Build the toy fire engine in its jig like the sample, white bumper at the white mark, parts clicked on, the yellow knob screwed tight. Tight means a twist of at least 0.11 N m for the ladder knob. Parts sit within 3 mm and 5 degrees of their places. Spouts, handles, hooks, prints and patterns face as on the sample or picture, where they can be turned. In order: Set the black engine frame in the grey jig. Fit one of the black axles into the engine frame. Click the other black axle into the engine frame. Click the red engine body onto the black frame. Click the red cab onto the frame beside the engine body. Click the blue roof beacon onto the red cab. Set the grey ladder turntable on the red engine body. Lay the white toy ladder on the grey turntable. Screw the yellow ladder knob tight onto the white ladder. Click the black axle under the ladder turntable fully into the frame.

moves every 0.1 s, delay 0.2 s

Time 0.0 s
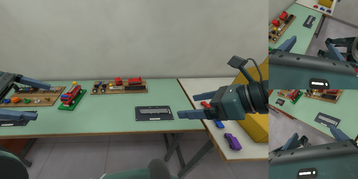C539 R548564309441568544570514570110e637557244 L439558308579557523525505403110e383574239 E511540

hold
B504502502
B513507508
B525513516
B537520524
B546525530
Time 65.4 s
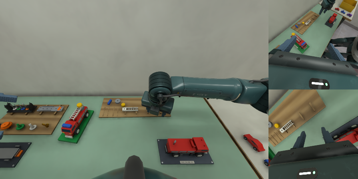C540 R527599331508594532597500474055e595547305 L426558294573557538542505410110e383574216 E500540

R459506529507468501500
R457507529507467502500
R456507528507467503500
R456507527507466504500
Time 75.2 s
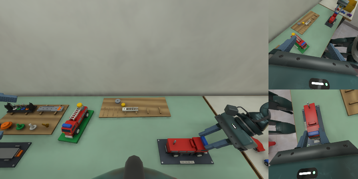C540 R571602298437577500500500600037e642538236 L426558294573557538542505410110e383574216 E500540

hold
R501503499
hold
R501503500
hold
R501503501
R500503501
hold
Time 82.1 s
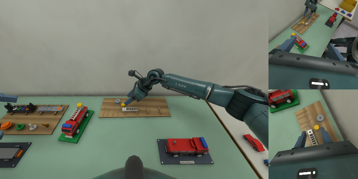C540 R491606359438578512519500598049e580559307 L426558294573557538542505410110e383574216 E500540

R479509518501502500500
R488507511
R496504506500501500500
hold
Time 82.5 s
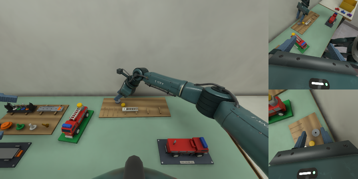C540 R479610368439578513522500598049e565560309 L426558294573557538542505410110e383574216 E500540

hold
hold
hold
R501503500
R501507500
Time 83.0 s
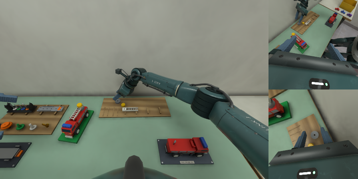C540 R478611369439578514522500597049e564560309 L426558294573557538542505410110e383574216 E500540

R501514500
R501518499
R501519499
R500517500501500500500
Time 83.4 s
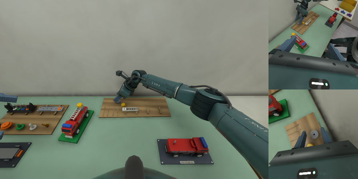C540 R478616369439578514522500597049e564562308 L426558294573557538542505410110e383574216 E500540

R500512500
R500507500
hold
hold
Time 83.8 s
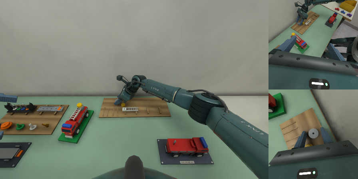C540 R478621369439578514522500597049e563565307 L426558294573557538542505410110e383574216 E500540

hold
R500500500500500500472
hold
hold
hold
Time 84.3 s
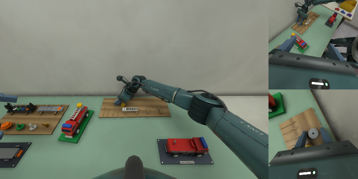C540 R478621369439578514522499597039e562565307 L426558294573557538542505410110e383574216 E500540

hold
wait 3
R500497500
R500492500
R501485500
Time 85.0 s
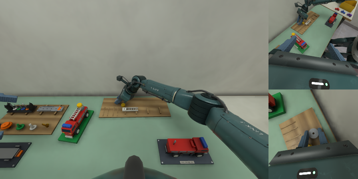C540 R478621369439578514522500597032e563565307 L426558294573557538542505410110e383574216 E500540

R501480499
R504476495
R509474489500499500500
R517476479500498500500
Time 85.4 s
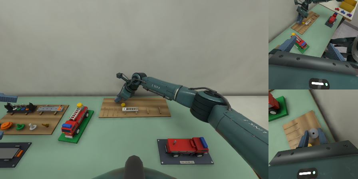C540 R479614369439578515522499597032e566561309 L426558294573557538542505410110e383574216 E500540

R524480471499497500500
R530486463499496500500
R533488459499496500500
R535490456500495500500
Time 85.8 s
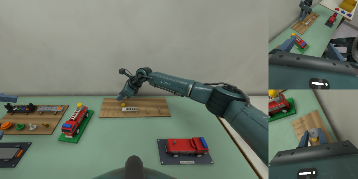C540 R487605360439578513520499598032e583558307 L426558294573557538542505410110e383574216 E500540

R535491456500495500500
R536493455499495500500
R536493456499496500500
R535493456499496500500e541492472
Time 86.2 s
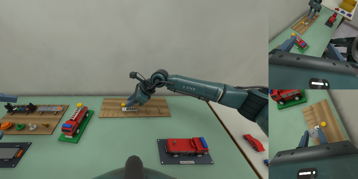C540 R501601341438578510514499599032e603556299 L426558294573557538542505410110e383574216 E500540

R535494456499495500500e538491470
R535495456499495500500e537492466
R536496456499495500500e536491462
R535497457500496500500e533491459
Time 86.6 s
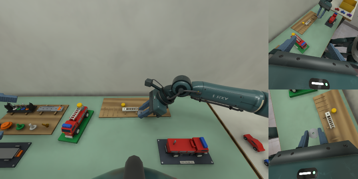C540 R516598323438578505508499600032e620552286 L426558294573557538542505410110e383574216 E500540

R534498458500496500500
R531499462499496500500
R525500470499496500500
R517502479
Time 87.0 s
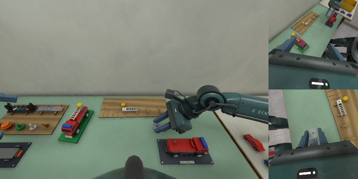C540 R530597306437578502503499600032e633549268 L426558294573557538542505410110e383574216 E500540

R510502488
R504501495
hold
hold
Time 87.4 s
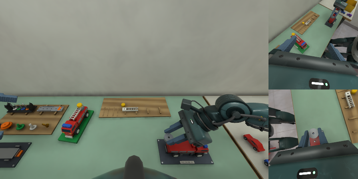C540 R537597298437578500500500600032e636547261 L426558294573557538542505410110e383574216 E500540

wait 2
R503501500
R507502500
R512502499500500499500
R514503499501499499500
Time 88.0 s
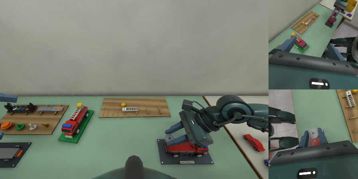C540 R538597298437578500500500600032e637547260 L426558294573557538542505410110e383574216 E500540

R513503499
R509502500
R505501500
hold
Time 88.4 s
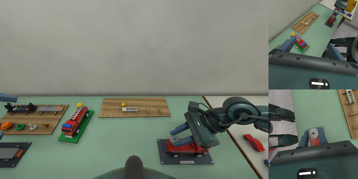C540 R543598297438578500499499600032e638545255 L426558294573557538542505410110e383574216 E500540

R500500500
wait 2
R500501500
R500503500
R500505500
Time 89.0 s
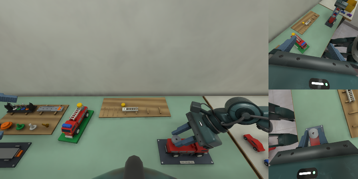C540 R543598297438578500499499600032e639545255 L426558294573557538542505410110e383574216 E500540

R500505500
R500506500
R500506500
R500506500
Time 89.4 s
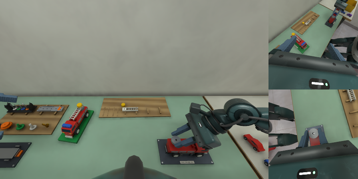C540 R543600297438578500499499600032e638546255 L426558294573557538542505410110e383574216 E500540

R500506500
R500506500
R500507500
R500506500
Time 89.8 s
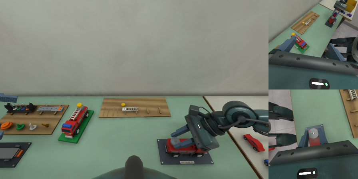C540 R543603297438578500499499600032e638547255 L426558294573557538542505410110e383574216 E500540

R500506500
R500505500
R500505500
hold
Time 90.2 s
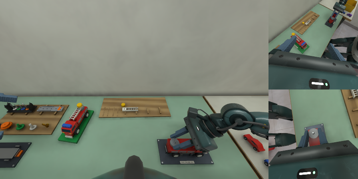C540 R543605297438578500499499600032e638548256 L426558294573557538542505410110e383574216 E500540

R500502500
hold
hold
R501501500500500500513
hold
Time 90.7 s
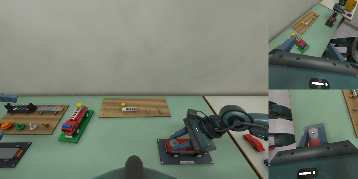C540 R543606298438578500499499600032e638548256 L426558294573557538542505410110e383574216 E500540

R500500500
hold
hold
hold
